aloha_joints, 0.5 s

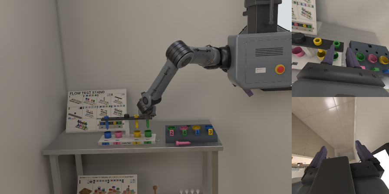R joints 127 -20 -108 117 -72 47 134, 214 -22 255, -11 -57 -81, 98 -18 0, 94. L joints 76 147 -130 114 8 36 -122, 143 590 171, 88 -10 -46, -11 -99 1, 37. Torso joints 505. Camera -1440 618 606, 98 -1 -20, -2 -100 -5
[1.326, 2.561, -2.274, 1.989, 0.138, 0.630, -2.122, 0.40, 2.223, -0.353, -1.885, 2.035, -1.264, 0.813, 2.346, 1.00, 0.505]

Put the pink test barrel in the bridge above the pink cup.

[1.038, 2.492, -2.297, 2.229, 0.324, 0.151, -1.936, 0.40, 2.224, -0.352, -1.883, 2.036, -1.264, 0.814, 2.346, 1.00, 0.505]
